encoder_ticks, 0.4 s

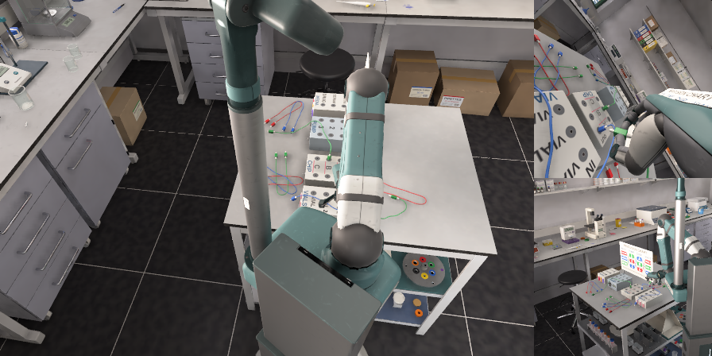R joints -33 51 141 -71 -17, 423 240 137, 43 7 -90, 64 68 36, 2, tips 19 34 107, 18 56 108, 7 45 62. Torso joints 822. Base. Camera -366 -159 1173, 46 45 -76, 66 -75 -5
1674,2623,3651,1236,1859,2,19,34,107,18,56,108,7,45,62,822,0,0,2048

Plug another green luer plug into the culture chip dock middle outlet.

1630,2646,3541,1317,1678,0,20,52,96,23,40,97,7,44,63,822,0,0,2048
